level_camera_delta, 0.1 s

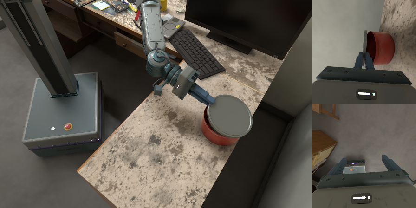R -728 504 56, 0 100 0, -99 0 -15, 110. L 172 542 390, 79 21 -58, -17 98 12, 9. Camera 642, 0 82 57, 100 -1 0

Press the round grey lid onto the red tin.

R500500500500500500500 L495504504500500500491
